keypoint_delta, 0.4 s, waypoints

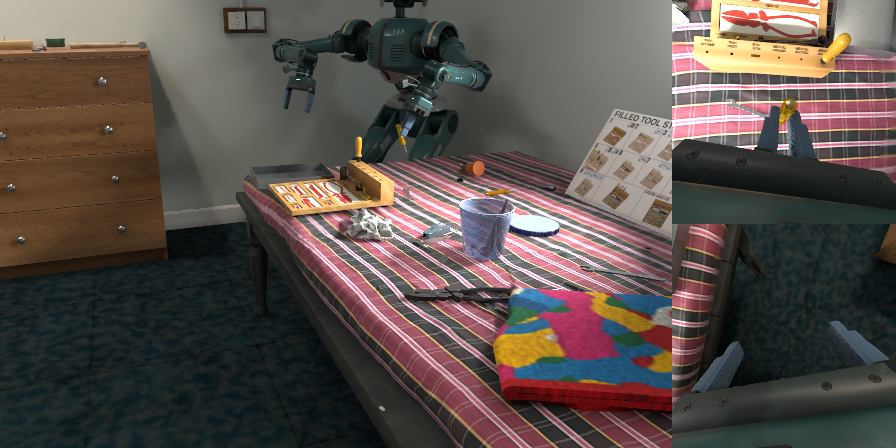R -157 397 2437, -22 94 -25, -75 0 66, 110. L 213 388 1911, -45 88 -11, -18 3 98, 13. Base. Camera 575, 0 34 94, 100 0 0

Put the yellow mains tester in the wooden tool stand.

R500500500 L424528513445455461446458487 B500500500
